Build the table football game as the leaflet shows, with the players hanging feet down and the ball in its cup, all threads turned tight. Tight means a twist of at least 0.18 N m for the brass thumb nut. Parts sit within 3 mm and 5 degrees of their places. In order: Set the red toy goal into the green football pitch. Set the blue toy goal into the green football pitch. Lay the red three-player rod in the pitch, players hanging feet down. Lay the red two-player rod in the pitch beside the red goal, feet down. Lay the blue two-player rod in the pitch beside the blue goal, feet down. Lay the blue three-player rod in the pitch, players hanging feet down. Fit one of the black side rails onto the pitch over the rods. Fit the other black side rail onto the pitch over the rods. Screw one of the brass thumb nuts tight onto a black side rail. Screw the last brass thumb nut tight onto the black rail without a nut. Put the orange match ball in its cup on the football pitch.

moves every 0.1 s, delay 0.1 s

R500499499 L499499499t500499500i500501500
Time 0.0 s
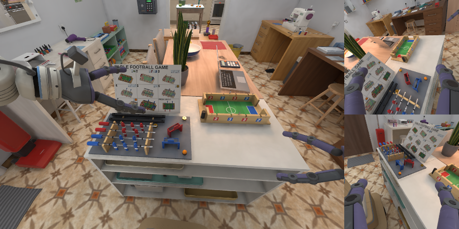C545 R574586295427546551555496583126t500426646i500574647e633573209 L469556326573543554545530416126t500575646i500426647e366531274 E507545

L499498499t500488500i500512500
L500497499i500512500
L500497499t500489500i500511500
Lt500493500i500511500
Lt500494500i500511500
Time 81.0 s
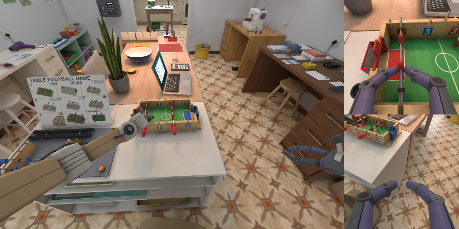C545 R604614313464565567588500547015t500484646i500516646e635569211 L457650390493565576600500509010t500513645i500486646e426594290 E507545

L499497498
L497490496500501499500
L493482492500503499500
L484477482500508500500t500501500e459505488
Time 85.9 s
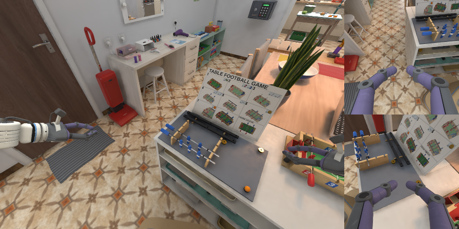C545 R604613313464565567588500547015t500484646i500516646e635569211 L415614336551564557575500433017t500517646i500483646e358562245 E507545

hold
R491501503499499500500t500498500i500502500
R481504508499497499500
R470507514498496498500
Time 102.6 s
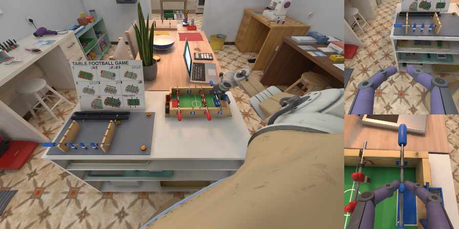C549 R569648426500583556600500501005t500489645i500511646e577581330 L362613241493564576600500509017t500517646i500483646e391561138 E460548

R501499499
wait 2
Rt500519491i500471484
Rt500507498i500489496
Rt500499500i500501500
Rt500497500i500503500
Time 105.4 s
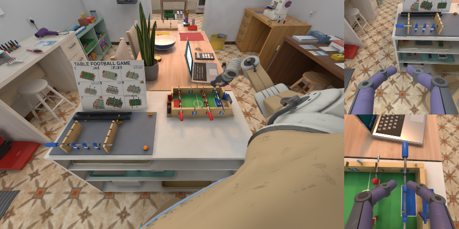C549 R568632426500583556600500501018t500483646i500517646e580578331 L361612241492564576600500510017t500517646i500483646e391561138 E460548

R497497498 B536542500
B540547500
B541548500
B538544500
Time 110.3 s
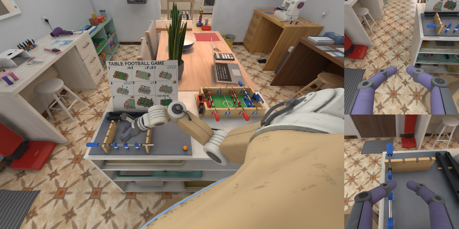C548 R438637336425566507509500600018t500483646i500517646e538607305 L363613241493564576600500509017t500517646i500483646e391561138 E460548

R485504488500494501500
R493502494500497501500
hold
hold
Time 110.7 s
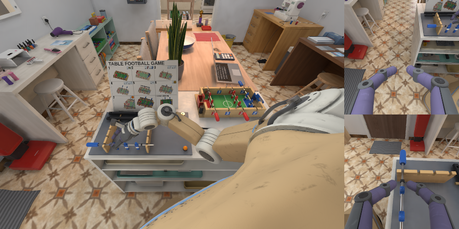C548 R430639330424565500500500600018t500483646i500517646e533606306 L363613241493564576600500509017t500517646i500483646e391561138 E460548

hold
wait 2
R503499501
hold
hold
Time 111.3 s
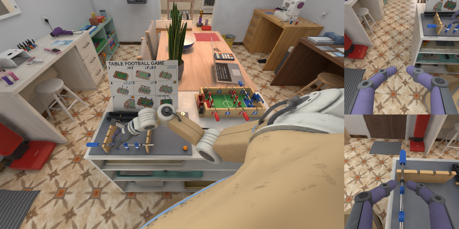C548 R430639330423564500500500600018t500483646i500517646e533606306 L363613241493564576600500509017t500517646i500483646e391561138 E460548

hold
R501505500
R500511501
R501514501
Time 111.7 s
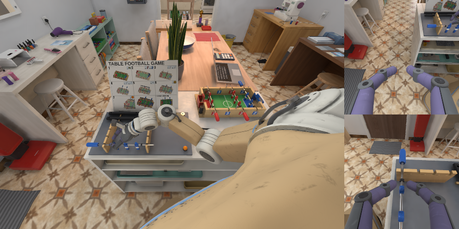C548 R430641331423564500500500600018t500483646i500517646e533606305 L363613241493564576600500509017t500517646i500483646e391561138 E460548

R501514500
R502514500
R502512500
R502507500
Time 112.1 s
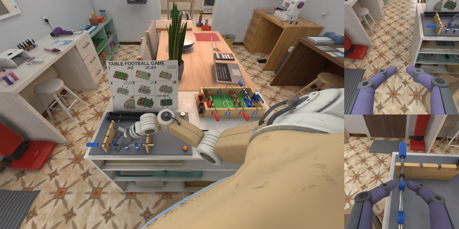C548 R430647331423564499500500600018t500483646i500517646e534606305 L363613241493564576600500509017t500517646i500483646e391561138 E460548

hold
hold
Rt500504500i500496500
hold
Rt500504500i500496500
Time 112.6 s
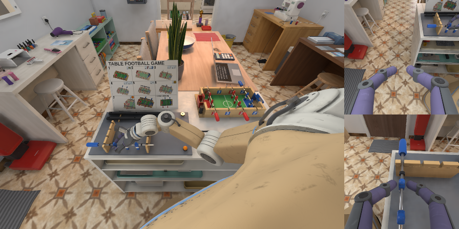C548 R430649331423564500500500600017t500483646i500516646e534607304 L363613241493564576600500509017t500517646i500483646e391561138 E460548

Rt500504500i500496500
Rt500504500i500495500
Rt500505498i500492497
Rt500514492i500477488
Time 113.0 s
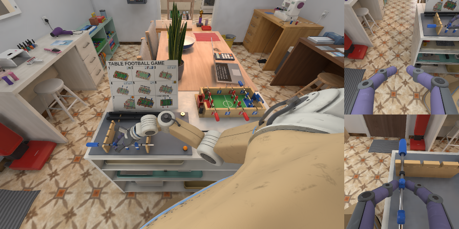C548 R430649331423564500500500600009t500487646i500513647e534607304 L363613241493564576600500509017t500517646i500483646e391561138 E460548

Rt500523486i500465478
Rt500525485i500464476
Rt500525486
Ri500464477
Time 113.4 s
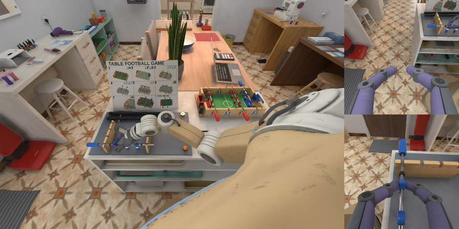C548 R430649331423564500500500600005t500489645i500511646e534607304 L363613241493564576600500509017t500517646i500483646e391561138 E460548

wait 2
R501487500
R501475500
R504462501e498495509
R509455503500502500500e499494511
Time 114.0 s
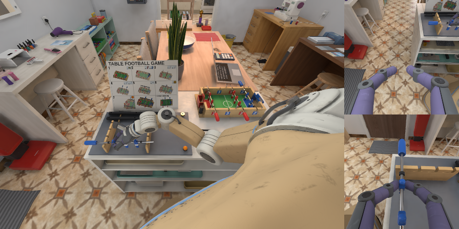C548 R430642331423564500500500600005t500489645i500511646e534606305 L363613241493564576600500509017t500517646i500483646e391561138 E460548

R524459511500507500500
R539470517500511500500
R549482521500513500500
R552491523500515500500
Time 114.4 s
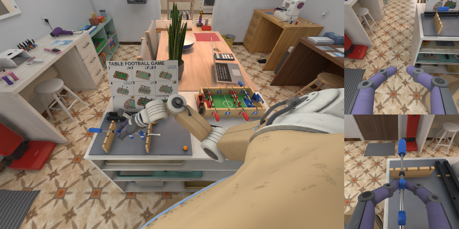C548 R442627336424564509511500599005t500489645i500511646e538606307 L363613241493564576600500509017t500517646i500483646e392561138 E460548

R553496523500515500500
R554498523499516500500
R554498524499516500500
R553498524500515500500
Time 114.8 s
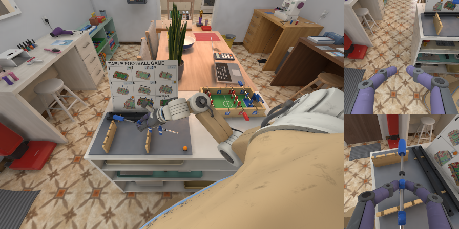C548 R463626347427564525533500594005t500489645i500511646e552609305 L363613241493564576600500509017t500517646i500483646e391561138 E460548

R554498524500515499500
R552498523500516500500
R552498525500516500500
R551498526500515500500
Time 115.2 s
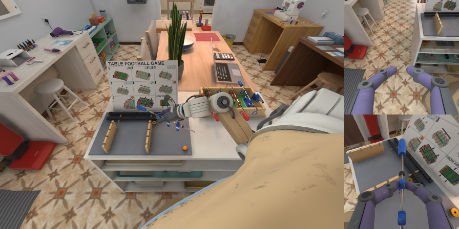C548 R486625357435564541554500584005t500489645i500511646e567608301 L362613241493564576600500509017t500517646i500483646e391561138 E460548

R549498528500515500500
R549498529500515500500
R548498530501514499500
R547498531501514499500
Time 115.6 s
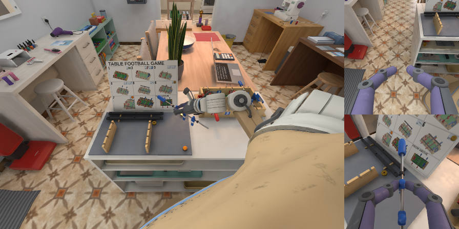C548 R506625370445564554570501571005t500489645i500511646e578605298 L362613241493564576600500509017t500517646i500483646e391561138 E460548

R547497532500514500500
R546497532500514500500
R546497533500514500500
R545498534500514499500
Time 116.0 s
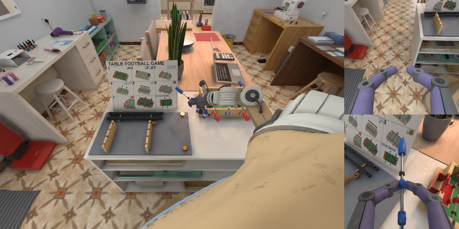C548 R526624384457564563583500556005t500489645i500511646e584603298 L362613241493564576600500509017t500517646i500483646e391561138 E460548

R545498535500514499500
R544497534501514500500
R545497535501514500500
R545497535500514500500
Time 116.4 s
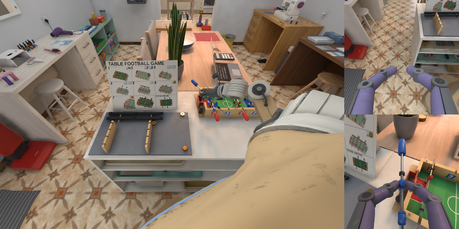C549 R545624399470564571592500538005t500489645i500511646e586600302 L362613241493564576600500509017t500517646i500483646e391561138 E460548

R544497535500514499500
R543497534501514499500
R543499534501513499500
R542502532500513500500
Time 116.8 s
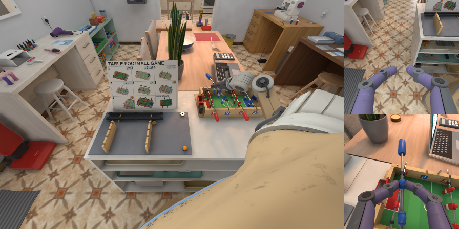C549 R564624415485564575598500519005t500489645i500511646e587596308 L362613241493564576600500509017t500517646i500483646e391561138 E460548

R533506526500511500500
R526511520501509499500
R517517514501506499500
R510522508500504500500
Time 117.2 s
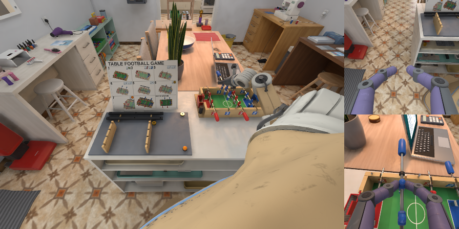C549 R578628426496564576600500505005t500489645i500511646e586592315 L362613241493564576600500509017t500517646i500483646e391561138 E460548

R504526503
R501528500
R500525499e496503500
R500521498e497502501
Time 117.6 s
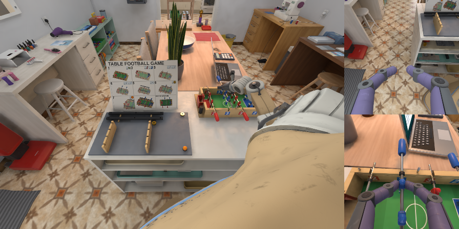C549 R580639427498565576600500503005t500489645i500511646e583592317 L362613241493564576600500509017t500517646i500483646e391561138 E460548

R500512498e497501501
R500503499t500523487i500464476
hold
hold
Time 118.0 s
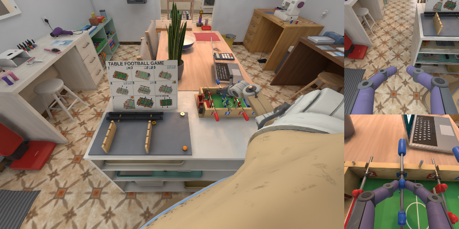C549 R580644427498565576600500503005t500489645i500511646e582593317 L362613241493564576600500509017t500517646i500483646e391561138 E460548

hold
hold
R499498499
R498497498
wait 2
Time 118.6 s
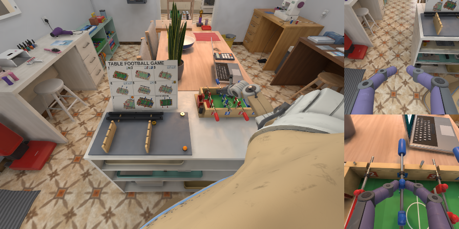C549 R579644427498564576600500503005t500489645i500511646e582593317 L362613241493564576600500509017t500517646i500483646e391561138 E460548

R501499499
hold
R501499499
R502500500500502500500
R502501500
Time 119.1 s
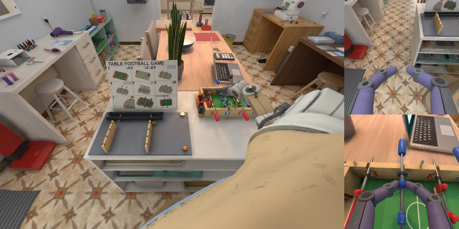C549 R579644427498564576600500503005t500489645i500511646e582593317 L362613241493564576600500509017t500517646i500483646e391561138 E460548

R501502499
R500503499
R500505499
R500506499
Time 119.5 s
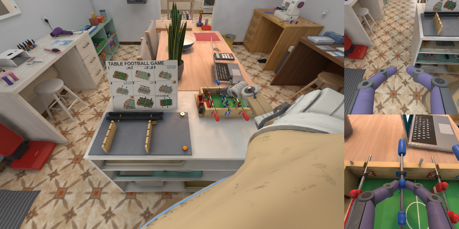C549 R580646427499565576600500501005t500489645i500511646e581593317 L362613241493564576600500509017t500517646i500483646e391561138 E460548

R500507499
R501505499
hold
R500500498
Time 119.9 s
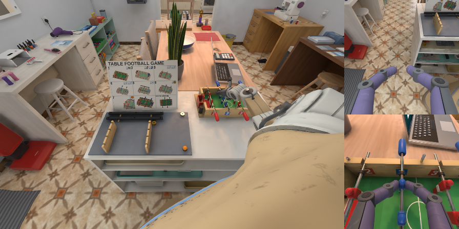C549 R580648428499564576600500501005t500489645i500511646e580593318 L362613241493564576600500509017t500517646i500483646e391561138 E460548

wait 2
Rt500512495i500480490
Rt500501500i500499500
Rt500498500i500502500
Rt500497500i500503500
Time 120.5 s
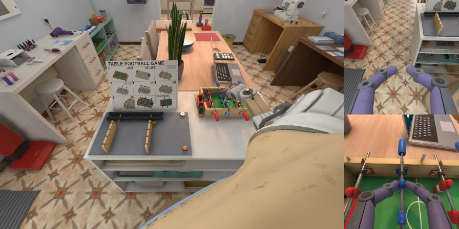C549 R580648428499564577600500501007t500488645i500512646e580593318 L362613241493564576600500509017t500517646i500483646e391561138 E460548

hold
R501499500
R501494499i500501500
R501485499t500499500i500501500
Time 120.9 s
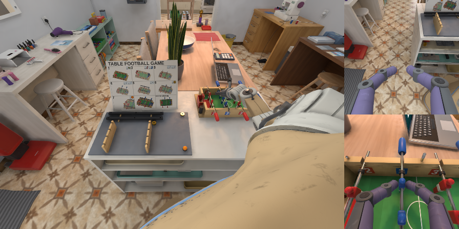C549 R580649427499565576600500501013t500486645i500514646e580593318 L362613241493564576600500509017t500517646i500483646e391561138 E460548

R500476499t500498500i500501500
R500469499t500498501i500502501
R500468499t500498501
R501472499
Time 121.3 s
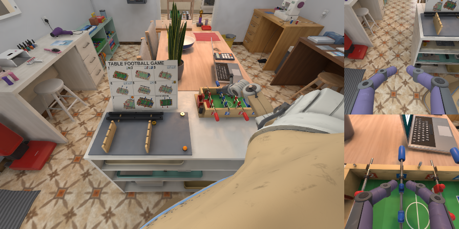C549 R580641427499565576600500501015t500484645i500516646e583593316 L362613241493564576600500509017t500517646i500483646e391561138 E460548

R501481500
hold
R500496500501500500500
hold
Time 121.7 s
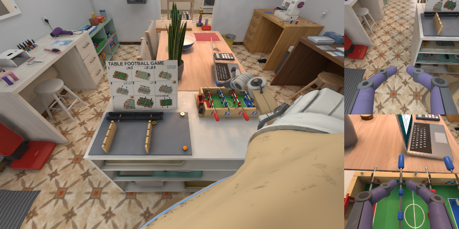C549 R580633427499565576600500501017t500483646i500517647e584592316 L362613241493564576600500509017t500517646i500483646e391561138 E460548

hold
B503503500
B511512500
B521525501
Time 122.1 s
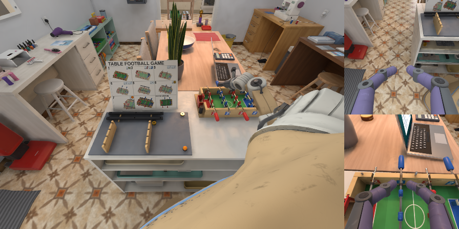C549 R580633427499564577600500501017t500483646i500517647e583592316 L362613241493564576600500509017t500517646i500483646e390561138 E460548

B529535501
B533539502
B531537502
B526531501
